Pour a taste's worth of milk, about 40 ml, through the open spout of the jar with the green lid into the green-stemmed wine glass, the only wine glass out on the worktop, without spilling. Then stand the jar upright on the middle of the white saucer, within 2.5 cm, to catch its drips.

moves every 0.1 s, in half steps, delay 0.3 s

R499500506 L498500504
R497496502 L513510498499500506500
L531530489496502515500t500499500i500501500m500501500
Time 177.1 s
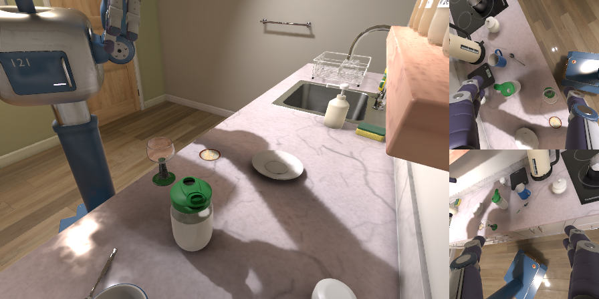C532 R364510316565575489448534422126t500425646i512574647m488574647e294460403 L456516357488591459448529581126t500575645i512426647m488426647e428458460

R499498503 L553552482495502525500t500497501i500502501m500502501
L565564478494502531500t500493503i500505502m500505502
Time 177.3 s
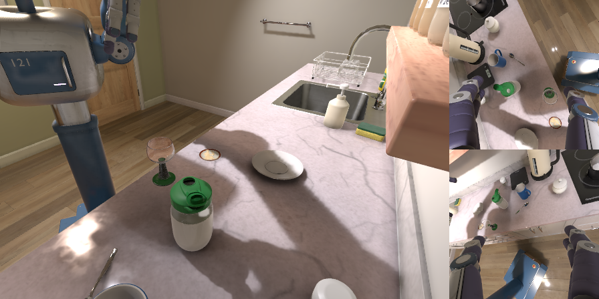C532 R364510316565575489448534422126t500425646i512574647m488574647e294460403 L456516357487591459448529581126t500575645i512426647m488426647e428458460

L572572481491500533500t500498501i500502501m500502501
L574576484489498534500t500494502i500505502m500505502
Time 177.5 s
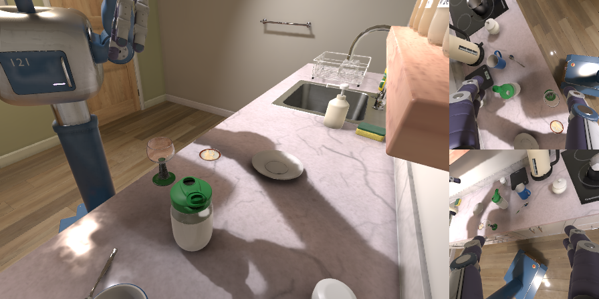C532 R363510316565575489448534422126t500425646i512574647m488574647e294460403 L460520355481589458447527581126t500575646i512427647m488427647e433459459

L574580489489496534500t500500499i500501500m500501500
L572580493487496535500t500490502i500507502m500507502
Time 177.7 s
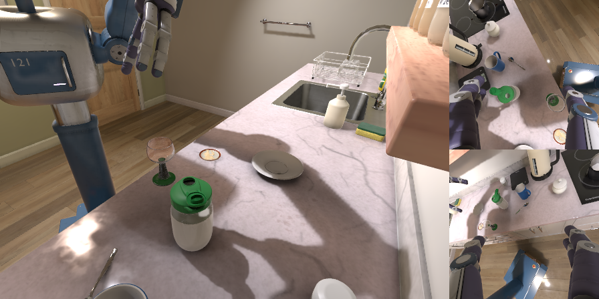C532 R364510316565575489448534422126t500425646i512574647m488574647e294460403 L467527352470585457445522581125t500571647i512429648m488429648e443464456

L572584496486494536500t500503499i500498499m500498499
L570584497483492533500t500492502i500506501m500506501
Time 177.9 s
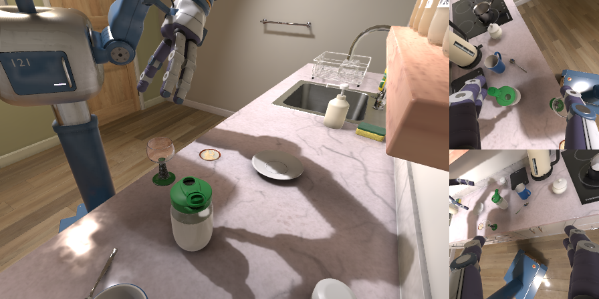C532 R364510316565575489448534422126t500425646i512574647m488574647e294460403 L475535350460579453442518580122t500569648i512430648m488430648e454471453

L564586498483490533500t500504498i500499498m500499498
L553586501482490531500t500495500i500502500m500502500
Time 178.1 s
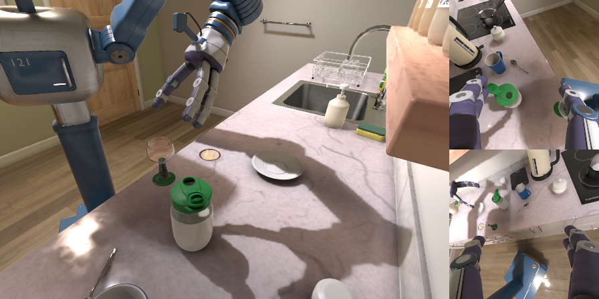C532 R364510316565575489448534422126t500425646i512574647m488574647e294460403 L482544349450570449439513578116t500566648i512433649m488433649e463479449

L543586503484490530500t500488501i500508502m500508502
L534582504483488528500t500499500i500500499m500500499
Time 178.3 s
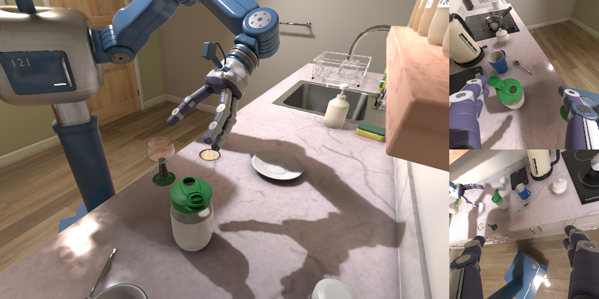C532 R364510316565575489448534422126t500425646i512574647m488574647e294460403 L490553347443560444436510576115t500565648i512434649m488434649e470489446

L524576503483488526500t500494501i500506501m500506501
L515568504484490523500t500505498i500495498m500495498
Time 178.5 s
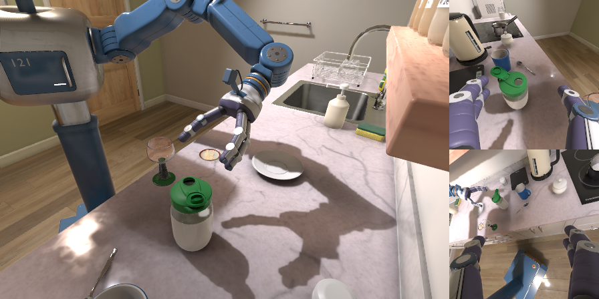C532 R364510316565575489448534422126t500425646i512574647m488574647e294460403 L495562347439550439432507573113t500565648i512434648m488434648e475499442

L504554507486492519500t500494499i500502500m500502500
L498540508490492514500t500506497i500498498m500498498
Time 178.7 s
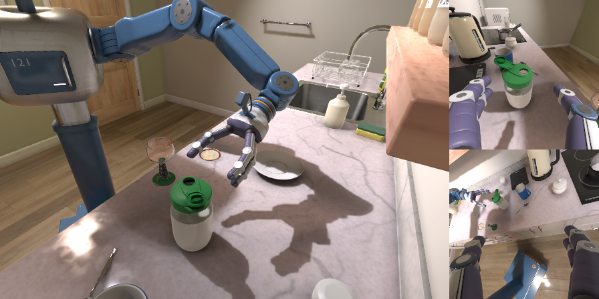C532 R364510316565575489448534422126t500425646i512574647m488574647e294460403 L499571346436539434429504570105t500560649i512438649m488438649e479509438

L496528508492492510500t500496499i500503500m500503500
L496520508496494508500t500507498i500498498m500498498
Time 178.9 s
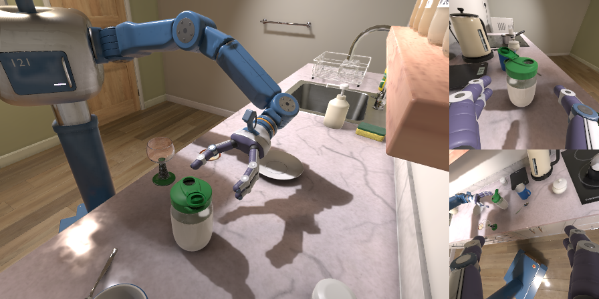C532 R364510316565575489448534422126t500425646i512574647m488574647e294460403 L501578346435530430427502569106t500560648i512437649m488437649e480519435

L497512509
L497506509499498503500
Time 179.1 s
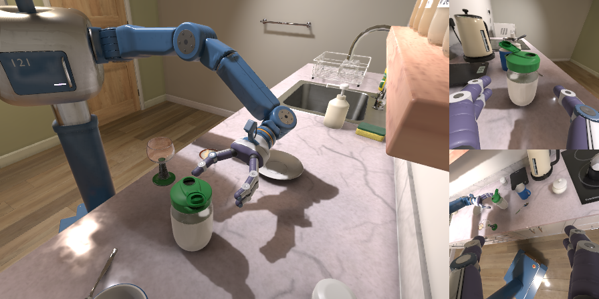C532 R364510316565575489448534422126t500425646i512574647m488574647e294460403 L501582346435524428426501567105t500560647i512438648m488438648e480524434

hold
hold
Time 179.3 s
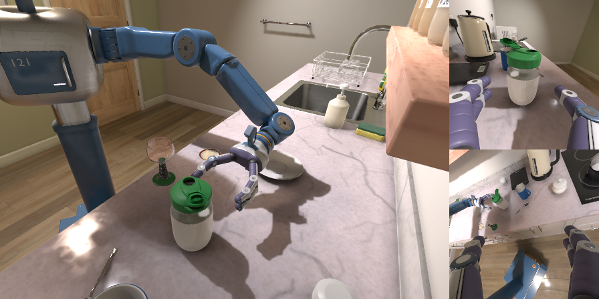C532 R364510316565575489448534422126t500425646i512574647m488574647e294460403 L501584346436522427425500566106t500561646i512438647m488438647e480528433

hold
hold
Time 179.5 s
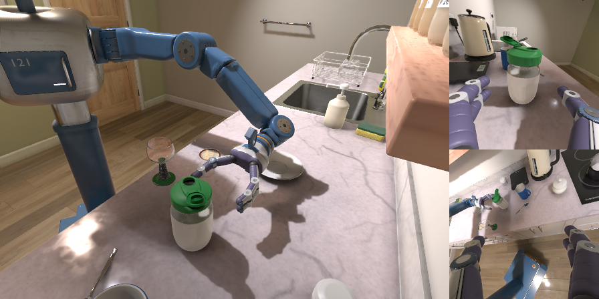C532 R364510316565575489448534422126t500425646i512574647m488574647e294460403 L501585346435521427425500566111t500565646i512436647m488436647e480529433

hold
L495494511
hold
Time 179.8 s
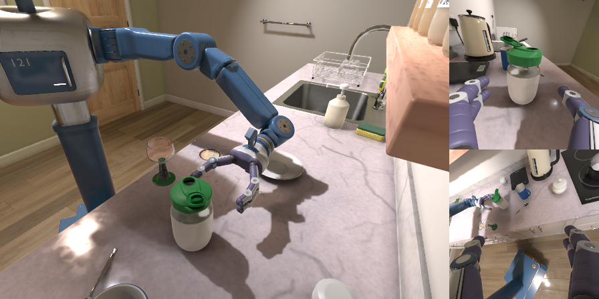C532 R364510316565575489448534422126t500425646i512574647m488574647e294460403 L501585345435520426425500566112t500565645i512436646m488436646e480530433

L495494511
hold
hold
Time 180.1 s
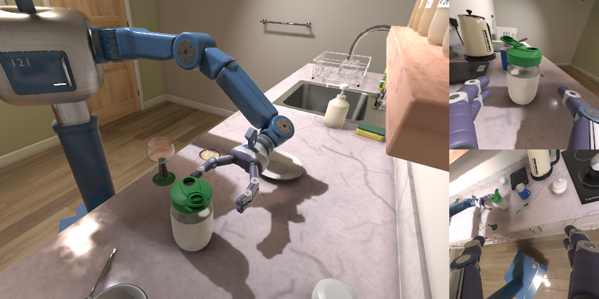C532 R364510316565575489448534422126t500425646i512574647m488574647e294460403 L501585346435521427425499566112t500565645i512436646m488436646e480530433

L485502496t500498500i500501500m500501500
L473508482499496498500t500492501i500505501m500505501
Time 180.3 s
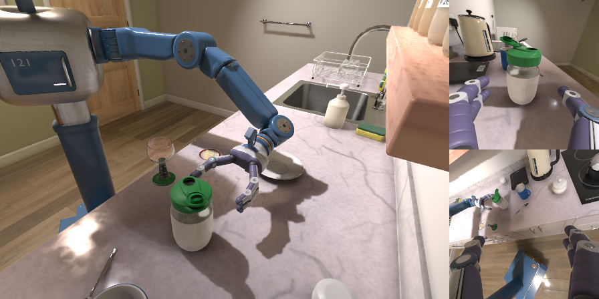C532 R364510316565575489448534422126t500425646i512574647m488574647e294460403 L501585346435521427425499566112t500565645i512436646m488436646e480529433

L461516466t500494500i500505500m500505500
L456520460t500496500i500505500m500505500
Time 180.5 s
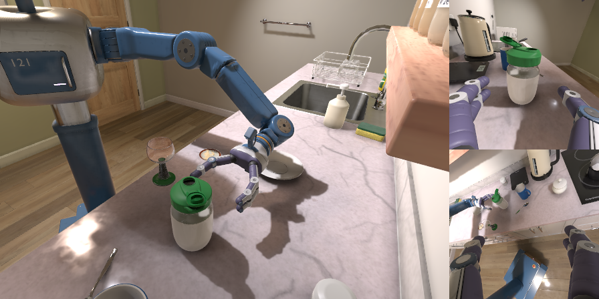C532 R364510316565575489448534422126t500425646i512574647m488574647e294460403 L501585346435521426425500566112t500565645i512436646m488436646e480529433

L457520464502498499500i500504500m500504500
L462518472t500494500i500505500m500505500
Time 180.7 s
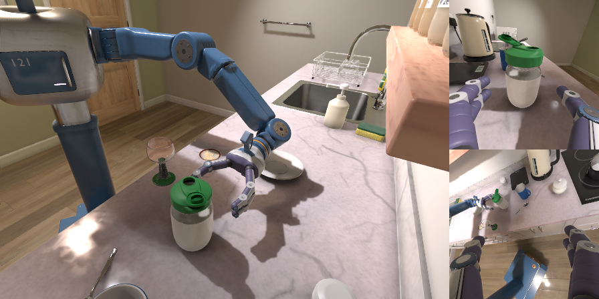C532 R364510316565575489448534422126t500425646i512574647m488574647e294460403 L498586342436520426424500565106t500561646i512438647m488438647e479529431

L473510484i500505500m500505500
L482504495t500498500i500505500m500505500
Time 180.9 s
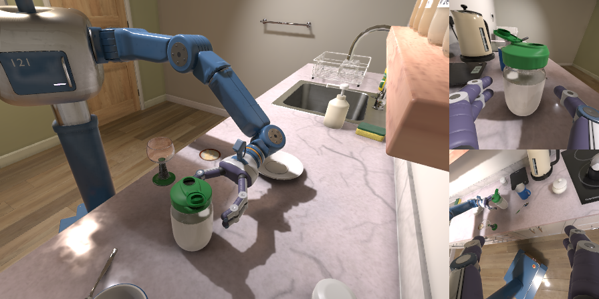C532 R364510316565575489448534422126t500425646i512574647m488574647e294460403 L493589337436520426424500565100t500559646i512441647m488441647e477531428

L491500504t500499500i500504500m500504500
hold
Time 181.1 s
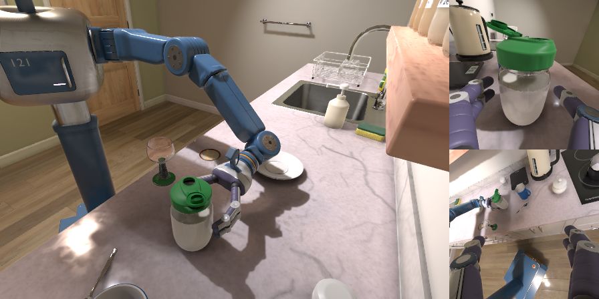C532 R364510316565575489448534422126t500425646i512574647m488574647e294460403 L490591333436521426424500565095t500556646i512444647m488444647e475532425

L493498512t500498500
Lt500497500i500504500m500504500
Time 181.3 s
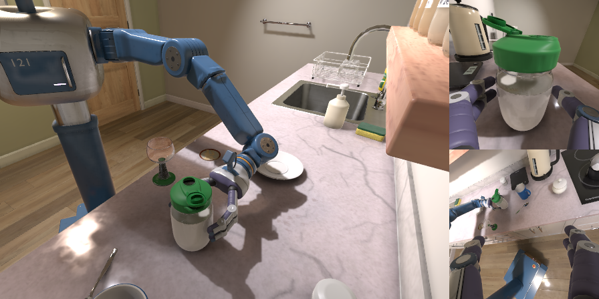C532 R364510316565575489448534422126t500425646i512574647m488574647e294460403 L489592332436521426424500565091t500554646i512446647m488446647e474532424

Li500505500m500505500
Lt500490500i500512500m500512500
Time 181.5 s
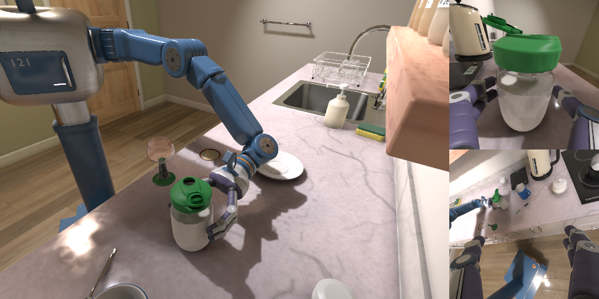C532 R364510316565575489448534422126t500425646i512574647m488574647e294460403 L489592332437521426424501565089t500554646i512448647m488448647e474533423

Lt500490500i500512500m500512500
Lt500491500i500499500m500510500
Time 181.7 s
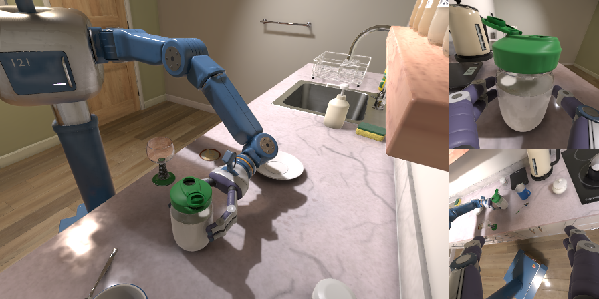C532 R364510316565575489448534422126t500425646i512574647m488574647e294460403 L489591332437521425424501565086t500553646i512449647m488449647e474532423

Lt500497500i500504500m500504500
Lt500484499i500513499m500512499
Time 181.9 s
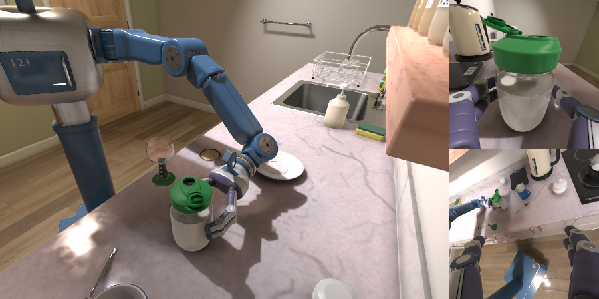C532 R364510316565575489448534422126t500425646i512574647m488574647e294460403 L489591332437521425424501565077t500549646i512454647m488455647e474532423

Lt500473496i500524497m500521497
Lt500470495i500524497m500523497
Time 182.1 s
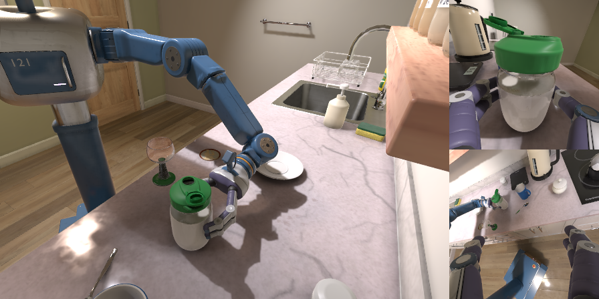C532 R364510316565575489448534422126t500425646i512574647m488574647e294460403 L489591332437521426424501565076t500548646i512454647m488456647e474532423

Lt500468494i500526496m500526496
Li500526496
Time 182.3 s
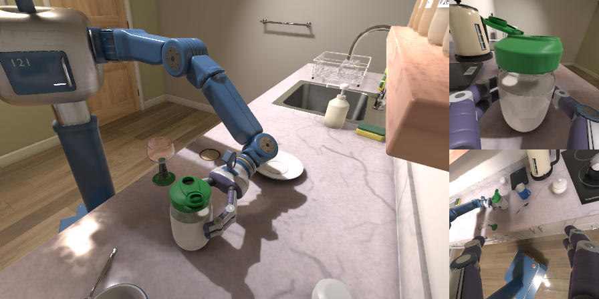C532 R364510316565575489448534422126t500425646i512574647m488574647e294460403 L489591332437521425424501565074t500548646i512455647m488456647e474532423

hold
Li500527496
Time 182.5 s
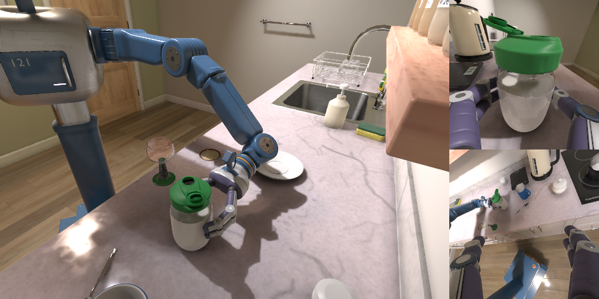C532 R364510316565575489448534422126t500425646i512574647m488574647e294460403 L489591332437521425424501565073t500547645i512456647m488457647e474532423

L493496512
L494482513
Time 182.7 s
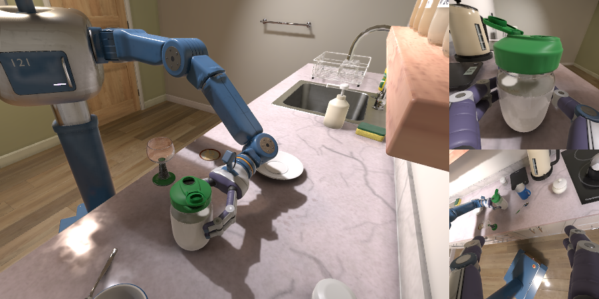C532 R364510316565575489448534422126t500425646i512574647m488574647e294460403 L489591332437521425424501565073t500546645i512456647m488457646e474532423

L497464517500496500500
L494444531500492500500
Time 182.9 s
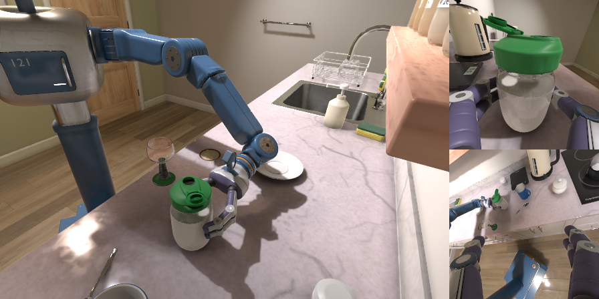C532 R364510316565575489448534422126t500425646i512574647m488574647e294460403 L489591332437521426424501565073t500546645i512456647m488457646e474532423

L488430547499490498500
L487434552486490490500
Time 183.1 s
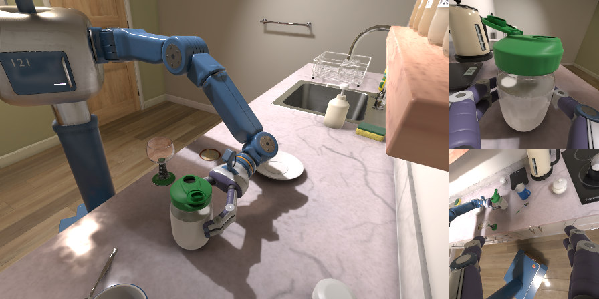C532 R364510315565575489448534422126t500425646i512574647m488574647e294460403 L489591332437521426424500565073t500546645i512456647m488457647e474531424

L486454550476490482500
L487472542471492478500
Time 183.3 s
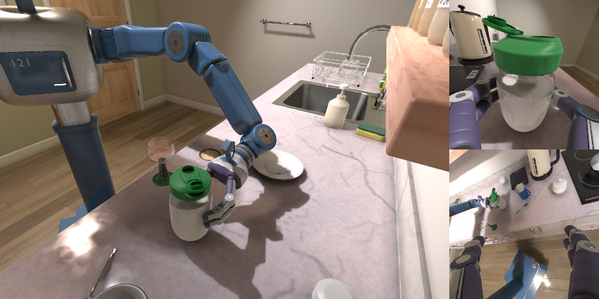C532 R364510315565575489448534422126t500425646i512574647m488574647e294460403 L488584334439521424422500562073t500546645i512456647m488457647e476524427

L490478536468494478500
L492482532470496477500
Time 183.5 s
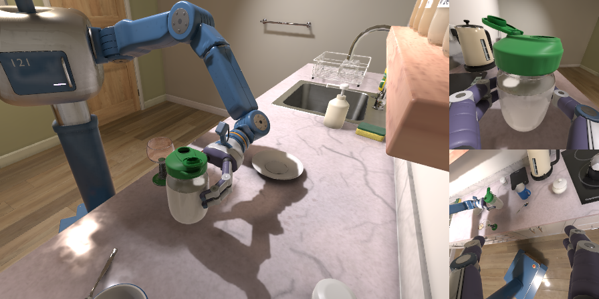C532 R364510316565575489448534422126t500425646i512574647m488574647e294460403 L487578339443518420420508559073t500546645i512456647m488457647e478514434

L490484536470496477500
L490484536470496477500
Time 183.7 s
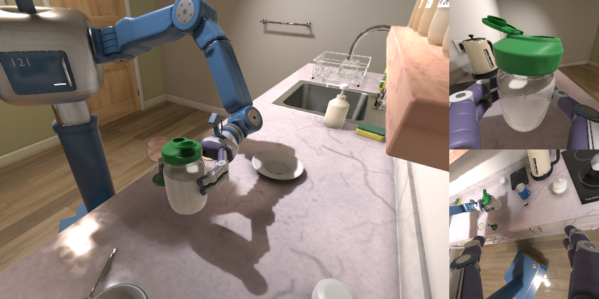C532 R364510316565575489448534422126t500425646i512574647m488574647e294460403 L485576342446515417419518556073t500546645i512456647m488457647e480510440

L492486534468496478500
L492488532470498477500
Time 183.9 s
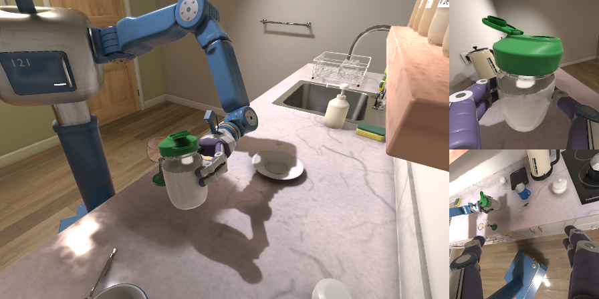C532 R364510315565575489448534422126t500425646i512574647m488574647e294460403 L484575345448509415421533551073t500546645i512456647m488457647e481509444

L494492531470498477500
L493492529469500475500
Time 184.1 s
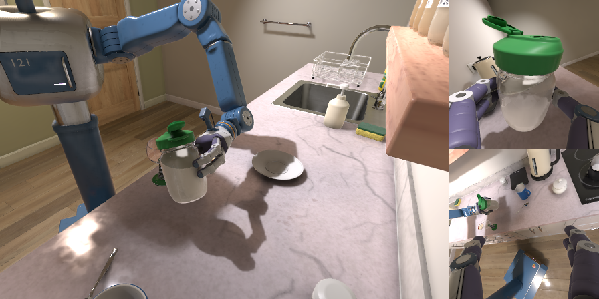C532 R364510316565575489448534422126t500425646i512574647m488574647e294460403 L483573348450503413424546546073t500546645i512456647m488457647e482509448

L493492529469500475500
L493492526470500477500
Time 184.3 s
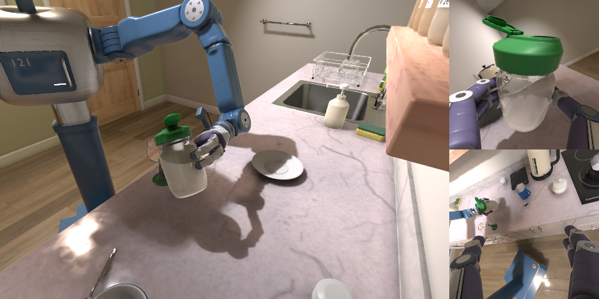C532 R364510316565575489448534422126t500425646i512574647m488574647e294460403 L483572351451498413428557539073t500547645i512456647m488457647e483510450

L495494525470500477500
L494494521477500479500
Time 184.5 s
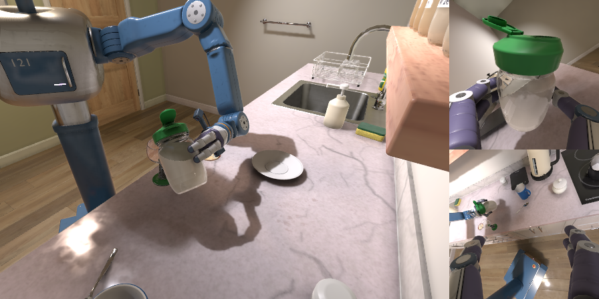C532 R364510316565575489448534422126t500425646i512574647m488574647e294460403 L482572353450492414433567532073t500547645i512456647m488457647e484511451

L496494515482500483500
L497496514488498489500
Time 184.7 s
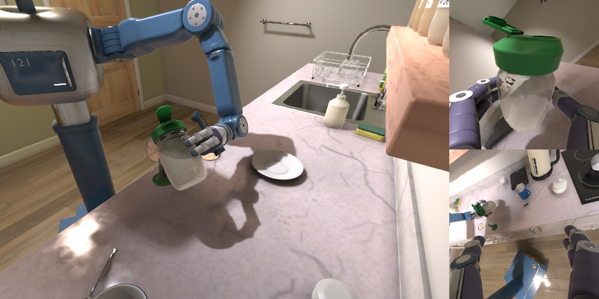C532 R364510316565575489448534422126t500425646i512574647m488574647e294460403 L481572355449486415439576524073t500547645i512456647m488457647e485512451

L498496511491498494500
hold
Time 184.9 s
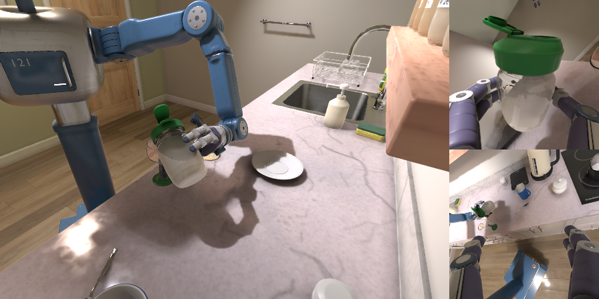C532 R364510316565575489448534422126t500425646i512574647m488574647e294460403 L481571356448483416445581518073t500547645i512457647m488457647e485514450

hold
hold
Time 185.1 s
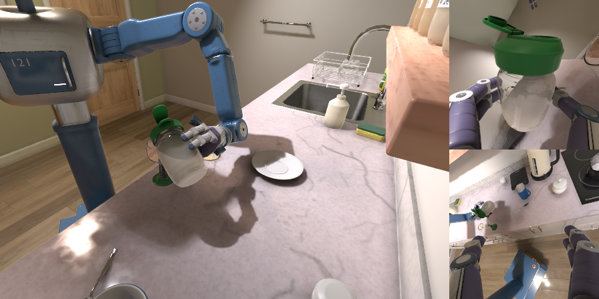C532 R364510316565575489448534422126t500425646i512574647m488574647e294460403 L480572357448481417448584514073t500547645i512457647m488457647e485515449

L499490510497500495500
L496484512492500491500
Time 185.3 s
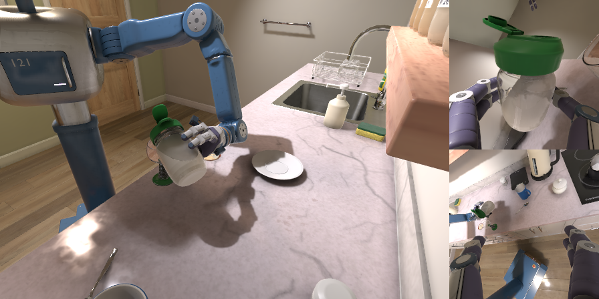C532 R364510316565575489448534422126t500425646i512574647m488574647e294460403 L480572357448480417448584513073t500547645i512457647m488457647e485515449

L494482516488498489500
L494486516487498487500
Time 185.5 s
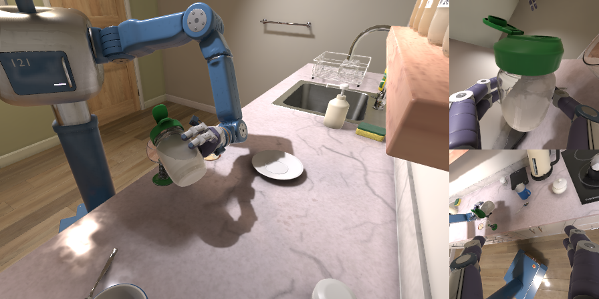C532 R364510316565575489448534422126t500425646i512574647m488574647e294460403 L480572357448480417448585513073t500547645i512457647m488457647e485515449

L494490516487498487500
L496496515488500489500
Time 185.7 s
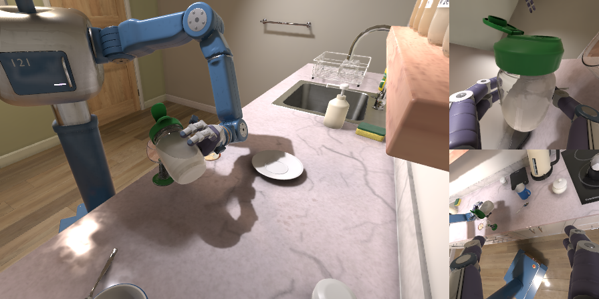C532 R364510316565575489448534422126t500425646i512574647m488574647e294460403 L480570358447479418451587509073t500547645i512457647m488457647e485515449

L496500512490500492500
L497498509494500494500
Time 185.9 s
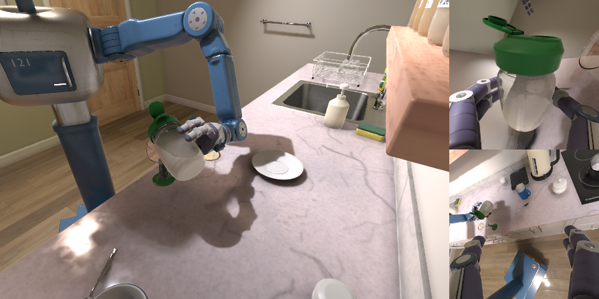C532 R364510316565575489448534422126t500425646i512574647m488574647e294460403 L479569359446477419455589504073t500547645i512457647m488457647e485515450

L498496508495498496500
hold
